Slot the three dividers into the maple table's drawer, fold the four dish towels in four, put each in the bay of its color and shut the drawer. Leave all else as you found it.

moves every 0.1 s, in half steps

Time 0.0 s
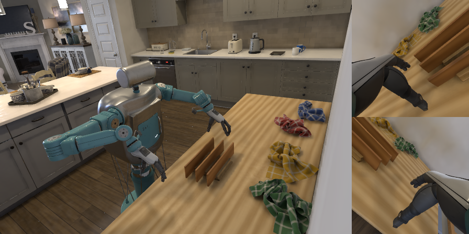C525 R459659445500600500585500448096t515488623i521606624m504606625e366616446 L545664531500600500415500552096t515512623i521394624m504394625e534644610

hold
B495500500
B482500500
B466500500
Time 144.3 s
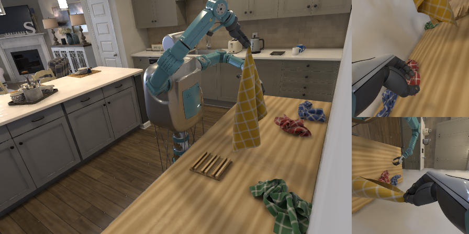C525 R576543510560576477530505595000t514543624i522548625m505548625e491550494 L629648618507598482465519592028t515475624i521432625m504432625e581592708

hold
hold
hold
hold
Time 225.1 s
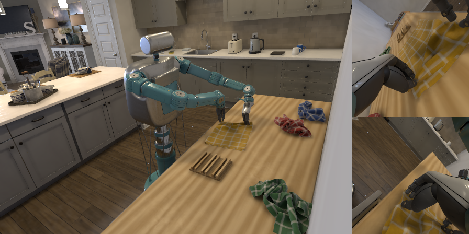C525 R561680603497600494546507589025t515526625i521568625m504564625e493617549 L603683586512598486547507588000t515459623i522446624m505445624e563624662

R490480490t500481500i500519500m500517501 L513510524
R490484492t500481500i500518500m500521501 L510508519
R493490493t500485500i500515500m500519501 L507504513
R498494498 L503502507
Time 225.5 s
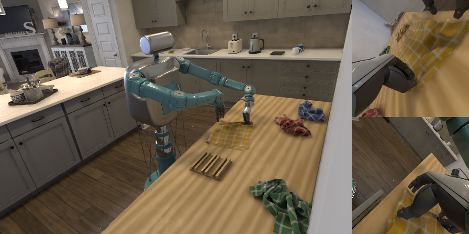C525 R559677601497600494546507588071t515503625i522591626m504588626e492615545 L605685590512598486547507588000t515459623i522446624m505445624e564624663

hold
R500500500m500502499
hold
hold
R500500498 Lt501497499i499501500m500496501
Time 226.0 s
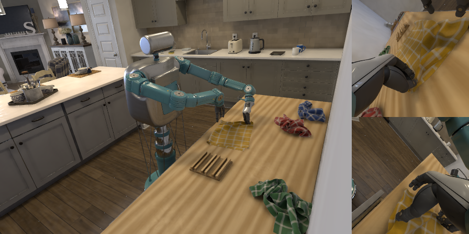C525 R559677601496600494546507589080t515499625i522594625m504594625e492615545 L606685590512598486547507588000t515459623i522446625m505445624e564625664

R497498496 Lt500519503i500480503m499482503
R494496491 Lt500538502i500464501m500469502
R491496487 L500498498t500539501m500468500
R489494486 Li500477498
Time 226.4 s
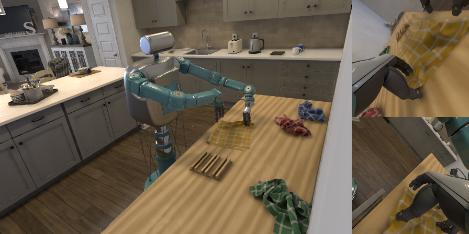C525 R558676599496600494546507589080t515499625i522594625m504594625e491615543 L606685590512598486547507588066t515494625i522413626m504413626e564624663

R487494484 L500498500m500489499
R486494482
R489494484
R492494489
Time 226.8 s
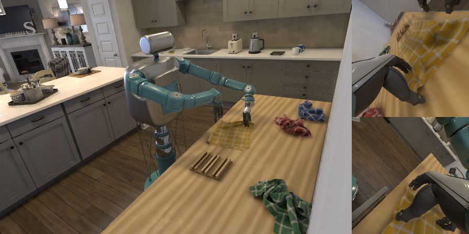C525 R555674596497600494546507588080t515499625i522594625m504594625e489614539 L606684590512598486547507588080t515501624i522406625m504406626e564624664

R495496493 L500498500
hold
hold
hold
R493500495502500500500 L498494500
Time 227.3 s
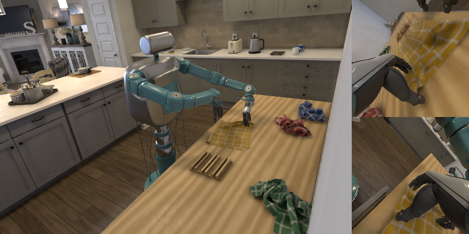C525 R555674595496600494546507588080t515499625i522594625m504594625e488614538 L606684590512598486547507588080t515501624i522406625m504406626e564624664

R486500488504500497500 L493484497
R476500480506500497500 L482476493502500502500
R469502477507500497500e468502459 L471470487
R469502477506500497500 L461474479505500503500
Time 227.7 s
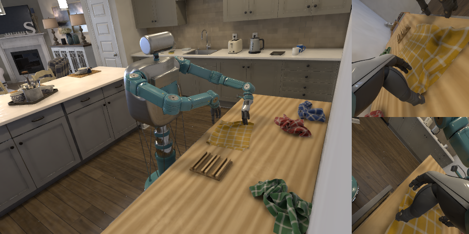C525 R550674591499600497546503589080t515499625i522594625m504594625e483615531 L602679589512598487547506588080t515501624i522406625m504406626e564624667

R474500481504500497500 L456482474507500507500
R479500484504500499500 L454484470507500507500
R481500485 L451486469507500507500
R483500487 L449490465508500509500
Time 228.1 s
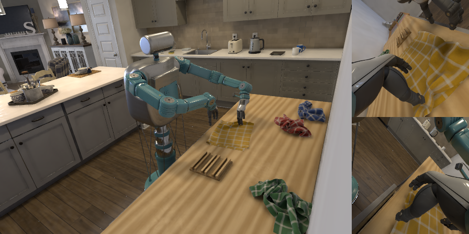C525 R545674588500600500546500589080t515499625i522594625m504594625e478615526 L592676583508599492547503588080t515501624i522406625m504406626e565623666

R484500489 L446492463508500509500
R486500488 L449494465508500509500e498494478
R488500488 L454496470507500507500e500492478
R490500492 L465496478505500505500
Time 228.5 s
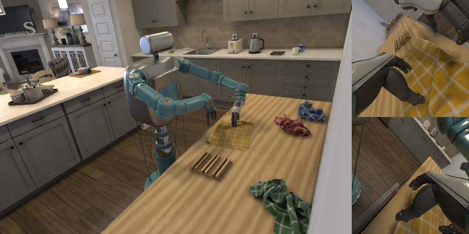C525 R542674585500600500546500589080t515499625i522594625m504594625e475615523 L581674576502600498546501589080t515501624i522406625m504406626e564622661

R493500497 L477498486503500504500
L490498492502500502500
hold
L500500500
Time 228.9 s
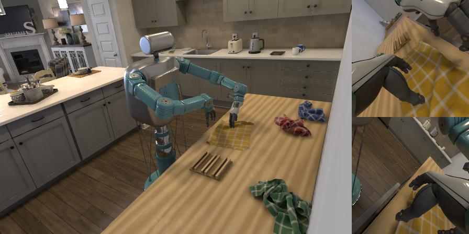C525 R541674585500600500546500589080t515499625i522594625m504594625e475615522 L578674574500600500546500589080t515501624i522406625m504406626e564622659

hold
B501500500
B510500500
B524500500
B535500500
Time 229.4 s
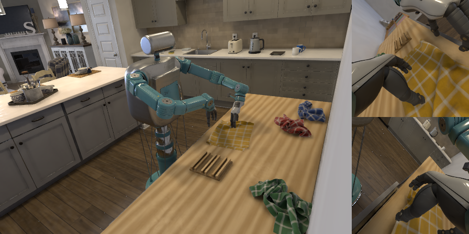C525 R544674583500600500546500589080t515499625i522594625m504594625e478615520 L581674572501600500546500589080t515501624i522406625m504406626e568622656

B535500500
B524500500
hold
hold
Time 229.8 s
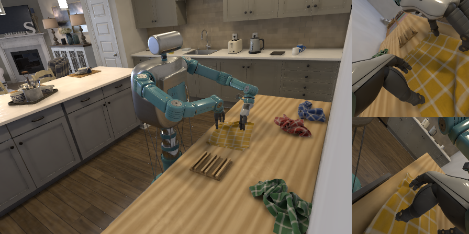C525 R554674576500600500546500589080t515499625i522594625m504594625e487615513 L591674565500600500546500589080t515501624i522406625m504406626e577622650

hold
hold
R502502498
hold
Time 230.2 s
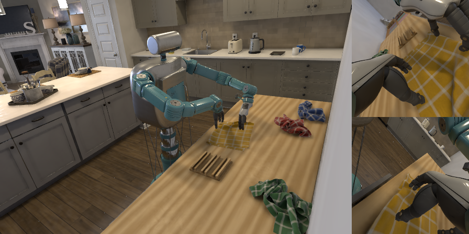C525 R553674576500600500546500589080t515499625i522594625m504594625e487615514 L590674566500600500546500589080t515501624i522406625m504406626e576622650

hold
hold
hold
R502504500 L500506500
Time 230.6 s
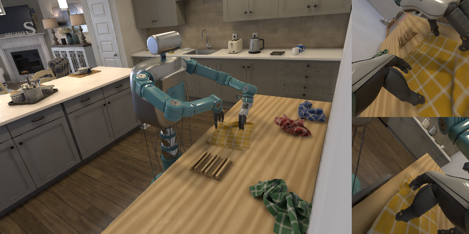C525 R553674576500600500546500589080t515499625i522594625m504594625e487615514 L590674566500600500546500589080t515501624i522406625m504406626e576622650

R502506500 L500512500500498500500
R504514499 L502524500500496500500
R506520499 L502534500500496500500
R506522499 L502538502500496500500
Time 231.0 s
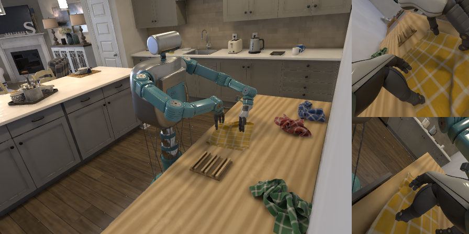C525 R554677576500600500546500589080t515499625i522594625m504594625e487617515 L590679566500600500544500590080t515501624i522406625m504406626e575624650

R506520499 L502536500500494500500
R504516499 L502528500
R502510500 L500518500500498500500
hold
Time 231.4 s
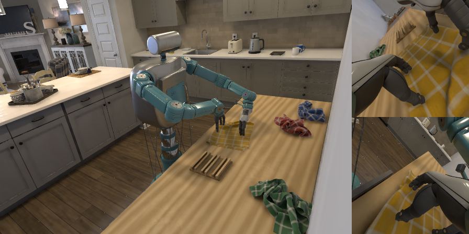C525 R555680576500600500546500589080t515499625i522594625m504594625e487619516 L591685566500600500542500591080t515501624i522406625m504406626e573627649

L500502500
hold
hold
L500502500
hold
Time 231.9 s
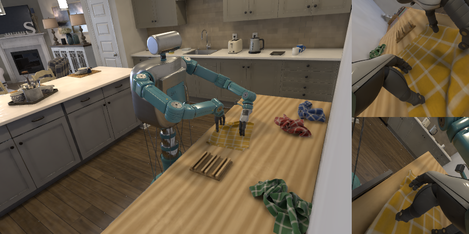C525 R555680576500600500546500589080t515499625i522594625m504594625e487619516 L591685566500600500542500591080t515501624i522406625m504406626e573627649

L500504500
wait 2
L500502500
hold
L500504500
Lm500499500
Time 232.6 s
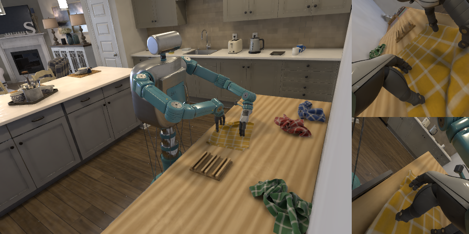C525 R555680576500600500546500589080t515499625i522594625m504594625e487619516 L591686566500600500542500591080t515501624i522406625m504406625e573627649

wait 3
L498504498
L495504493500502500500
L494502489500504500500m499498500
L493502485502506500500
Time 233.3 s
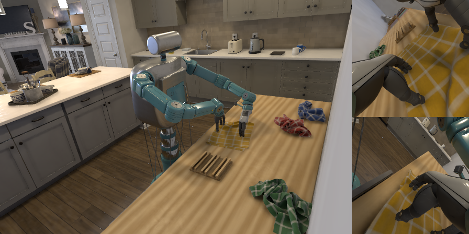C525 R555680576500600500546500589080t515499625i522594625m504594625e487619516 L590686564500600499543501590080t515501624i522406625m504407625e573627648

L491504483
L491504483502504500500m500498500
L491502485500506500500
L491502485500506502500m500497500
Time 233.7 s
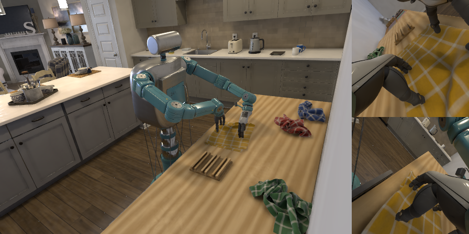C525 R555680576500600500546500589080t515499625i522594625m504594625e487619516 L588686561500600499546500589080t515501624i522406625m504406625e572627644

L491502483502504502500
L493502485502504500500
L496502491
L497504496
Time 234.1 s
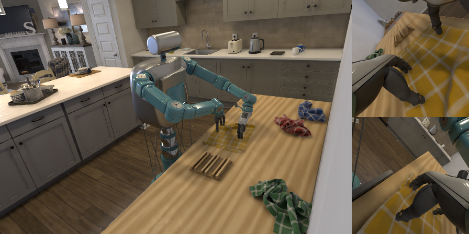C525 R555680576500600500546500589080t515499625i522594625m504594625e487619516 L587686558499600500549500587080t515501624i522406625m504405625e570626640

Lm501498501
hold
hold
L500496500
L500490500
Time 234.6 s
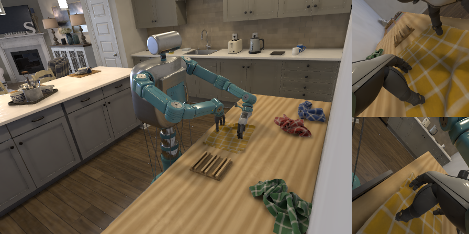C525 R555680576500600500546500589080t515499625i522594625m504594625e487619516 L587686558500600500549500587081t515501624i522406625m504404626e570626640

L499480492500500498500m500499500
L497474486499496494500m500501500
L496476476497492493500
L494482467496490491500m500502499
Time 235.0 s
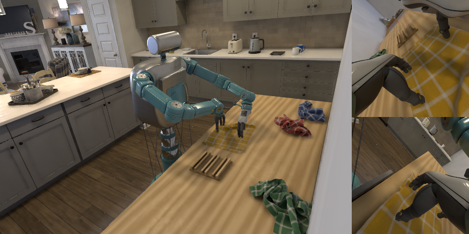C525 R555680576500600500546500589080t515499625i522594625m504594625e487619516 L586681555504600499545500589081t515501624i522406625m505405626e571625641

L490490457495488487500
L489496453493486485500m500501500
L489500451493486483500
L489500451493486483500
